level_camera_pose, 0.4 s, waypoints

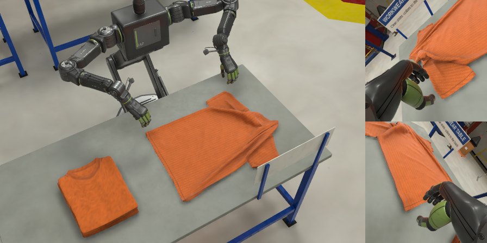R -228 1589 1343, 1 100 0, 91 -1 -42, 43, tips 15 18 124, 21 76 125, 4 76 125, -13 76 122, -28 78 110. L 225 1594 1643, 0 100 0, -50 0 87, 42, tips 15 -18 124, 21 -76 125, 4 -76 125, -13 -76 121, -28 -78 110. Base. Camera 1721, -1 77 64, 100 1 0
R443897586501600500591499458043t500500500i500500500m500500500r500500500l500500500 L556899661500600500450500587042t500500500i500500500m500500500r500500500l500500500 B500500500

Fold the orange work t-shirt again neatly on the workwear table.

R452918587500600500591499458043 L555918658500600500466500594042
